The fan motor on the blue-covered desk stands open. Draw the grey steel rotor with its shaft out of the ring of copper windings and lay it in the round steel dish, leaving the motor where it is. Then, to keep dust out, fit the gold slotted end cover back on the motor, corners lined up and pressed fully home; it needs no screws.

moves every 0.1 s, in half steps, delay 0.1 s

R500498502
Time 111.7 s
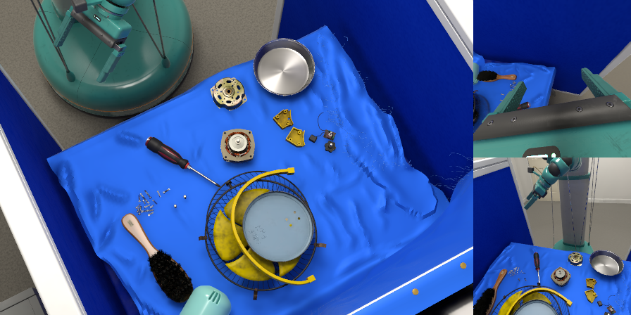C574 R421839398449564442424497564110e435806486

R512504499500496500500
R532512494498488500500
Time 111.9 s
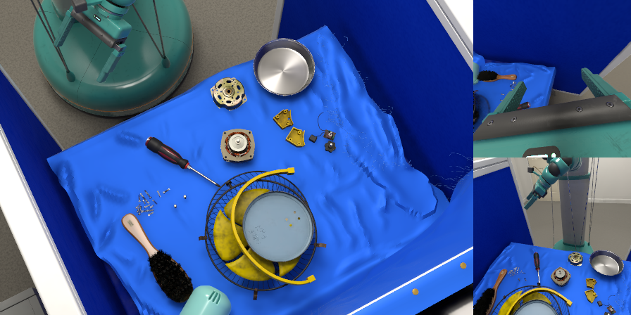C574 R421839398449564442423497564110e435806486

R555522485498478500500
R573530480498470500500
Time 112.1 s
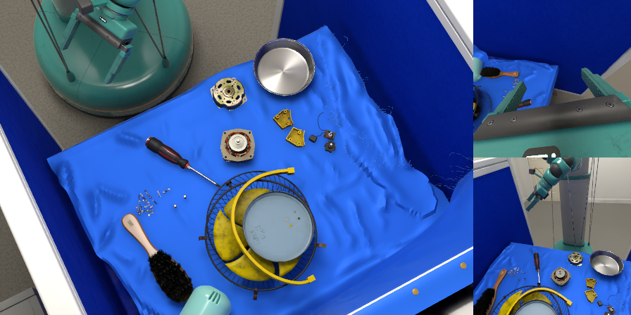C574 R426841397452563439420497560110e435807486

R588534475496464500500
R596538475496462498500
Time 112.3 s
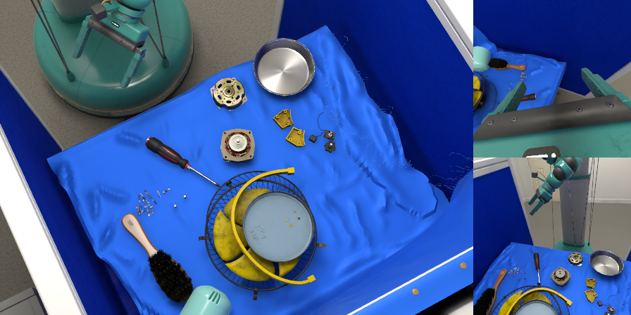C574 R432843395457563435416497554110e435808486

R600538474496460498500
R602540476496460498500
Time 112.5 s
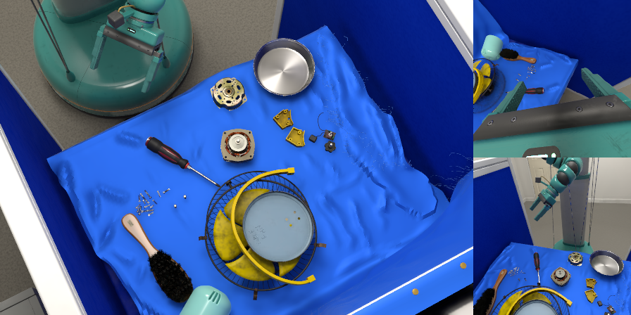C574 R444848391468562428408498539110e435811485

R602538476496458496500
R601538478498458496500
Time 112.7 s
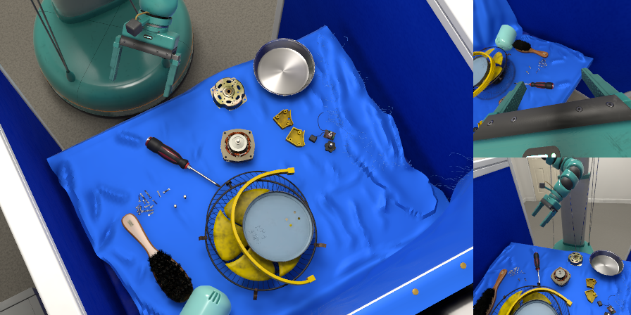C574 R454853388478561423404498526110e436813484

R602538476496458498500
R604538476496458498500
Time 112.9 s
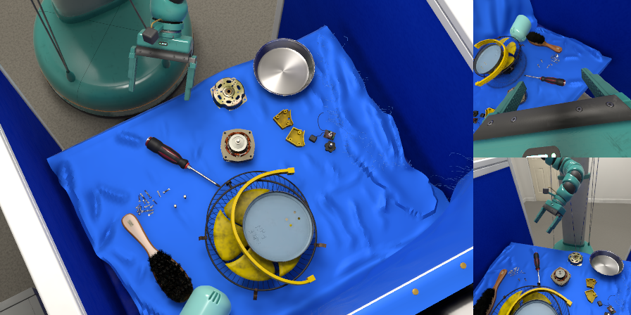C574 R464857386489560421401499512110e436815481

R601538478498458498500
R603538480498458496500
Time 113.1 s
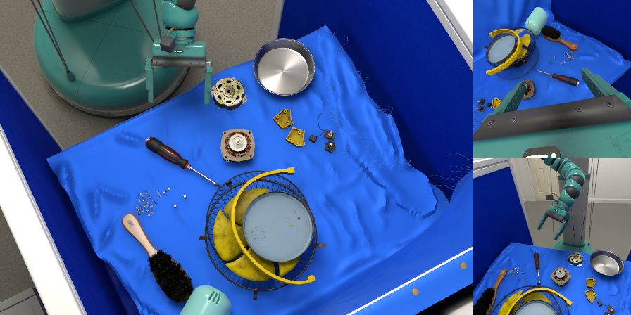C574 R475861383501559419400499498110e437818478

R599538480496460496500
R595540479496462496500
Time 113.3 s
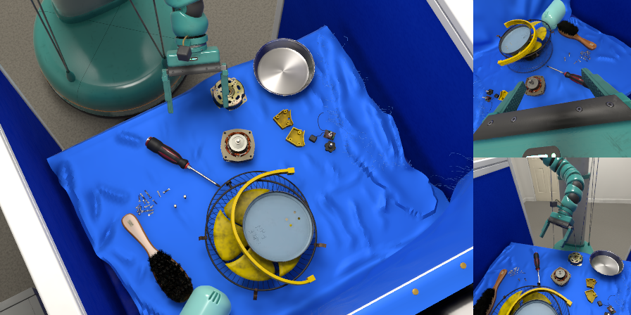C574 R483864381509558419401499488110e438820473

R579546483498466498500
R565546484500472498500
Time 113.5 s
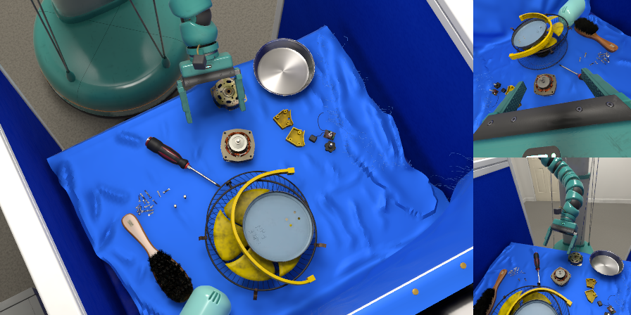C574 R495870378522557421404499473110e439822467

R547544487500480498500
R531540492500486496500
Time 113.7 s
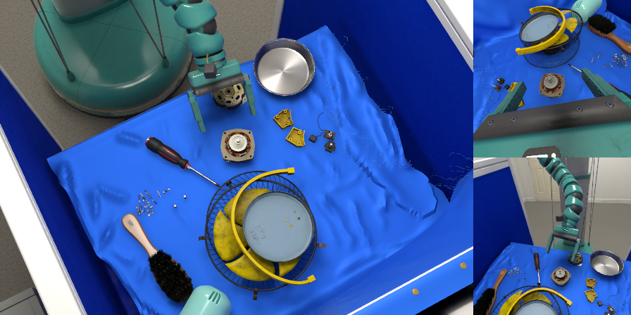C574 R501875377528556422406499465110e440824461

R516524493500490498500
hold
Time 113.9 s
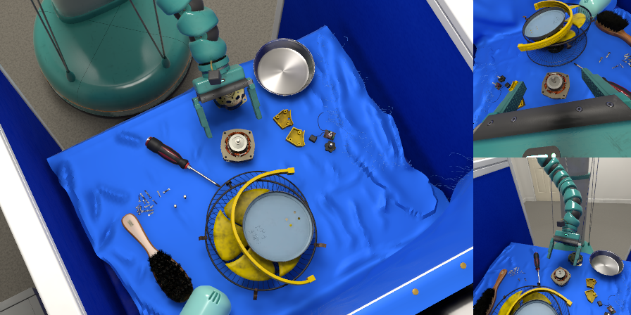C574 R503879375531556423408499462110e440826456

hold
hold
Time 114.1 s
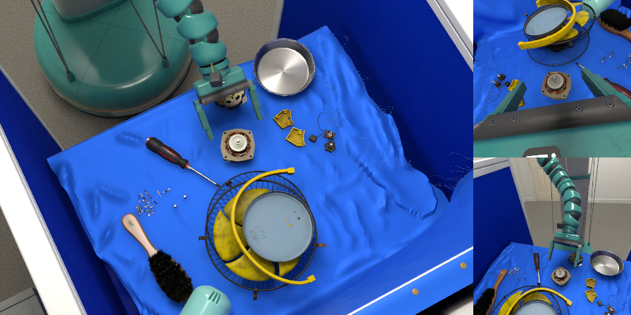C574 R504880375532556424408499460110e439826455

hold
hold
hold
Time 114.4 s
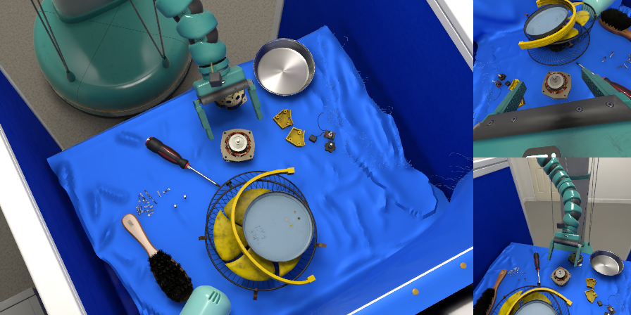C574 R504880375533556424408499460110e439826455

R500498504
hold
hold
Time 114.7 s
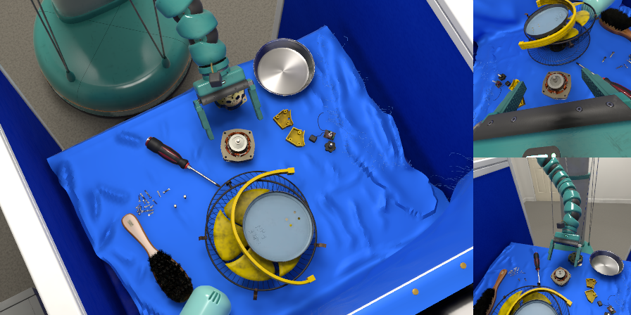C574 R504880375533556424408500460110e439826455

hold
R504508492500500500460
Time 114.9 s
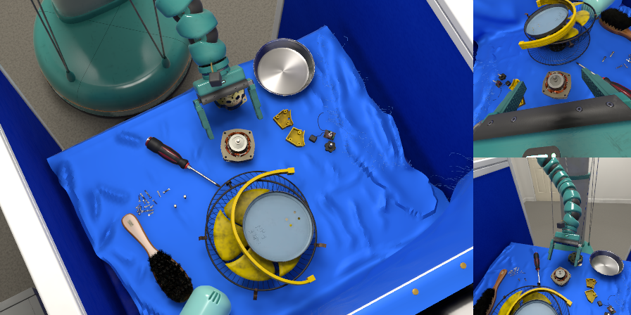C574 R504880376533556424408500460110e439826455

R507516480500500498460
R509524475500500498460
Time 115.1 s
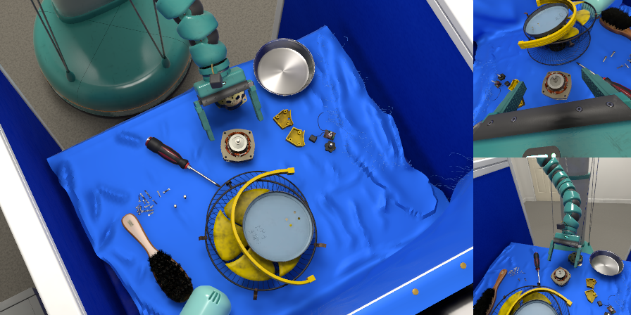C574 R504881374533556424408499460110e439827454

R509524477502500500500
R507522486502500500460
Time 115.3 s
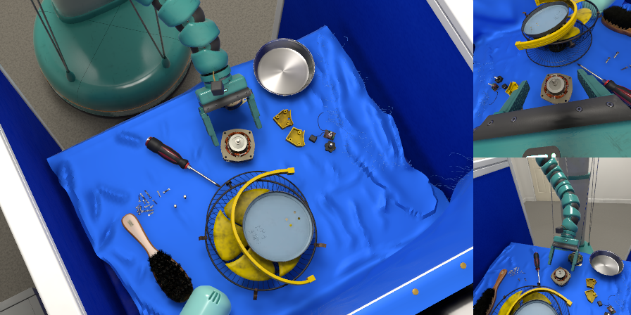C574 R505884371533556424408500460085e440827450

R502516492502500500460
R500508500502500500471
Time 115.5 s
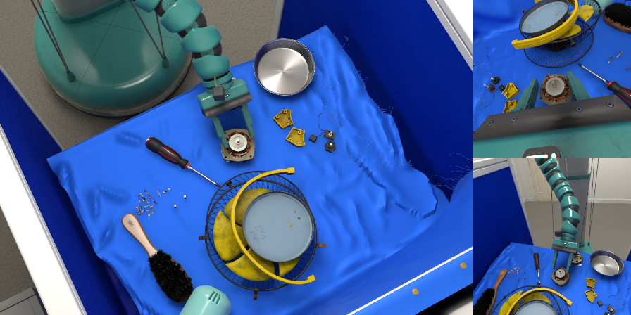C574 R506886370533556424408500460055e441827446

hold
hold
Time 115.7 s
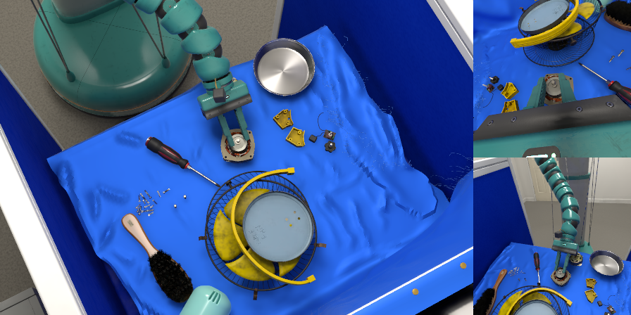C574 R506887369533557424408500460026e442827445

R502498502500500500474
hold
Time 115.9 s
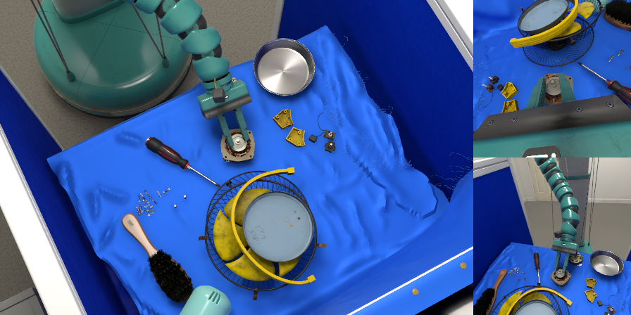C574 R506887370533557425408500460016e441827445

hold
hold
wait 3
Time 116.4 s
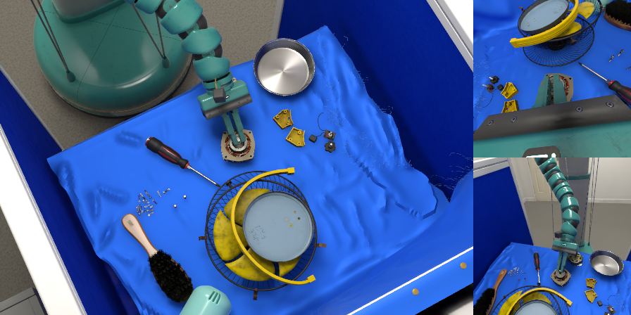C574 R506887370533557425408500460007e442827445

R500490502
R500478502
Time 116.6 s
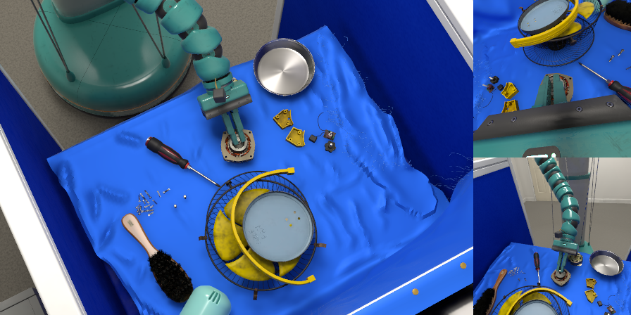C574 R506887370533557425408500460007e442827445

R500458502
R502442502
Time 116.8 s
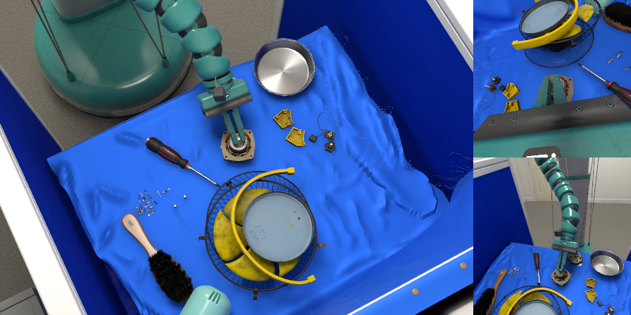C574 R506884370533557425408500460007e441826446

R504436508502502494500
R507444518507504490500
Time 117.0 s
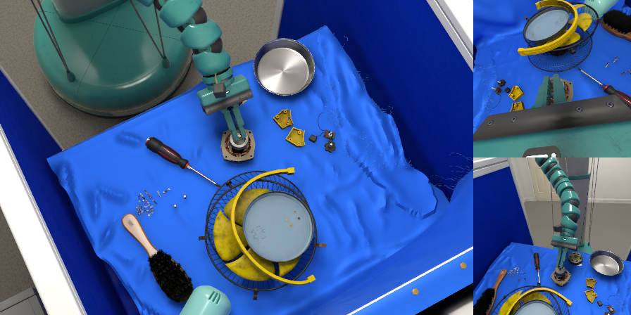C574 R506877370533557425408501460007e441824448

R512464527511508485500
R518488537517512479500
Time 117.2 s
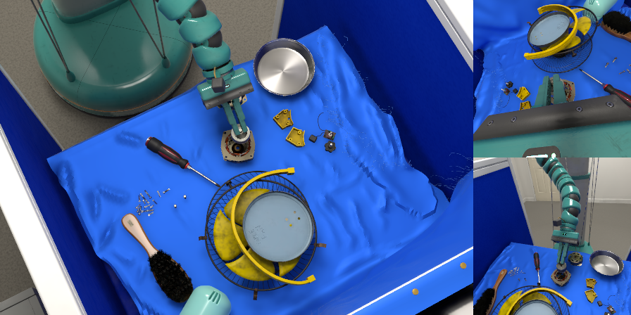C574 R507872372534558426408506462007e442821452

R522506543521514475500
R523508545522512473500
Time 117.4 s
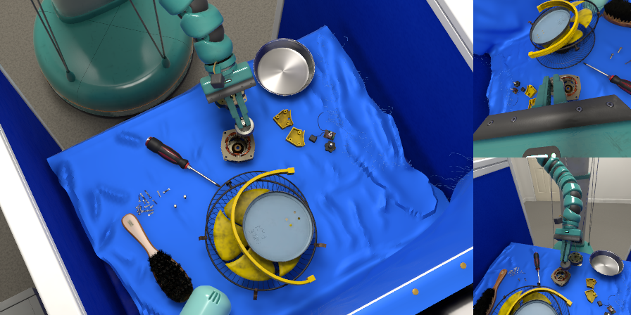C574 R509872376536561429407517468007e443820454

R523508547524512473500
R521508547524512473500
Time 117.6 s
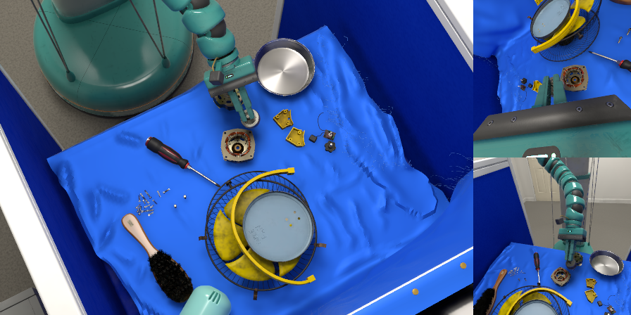C574 R511873380539563432408528473007e443819456

R523508545524514473500
R523508545524514471500
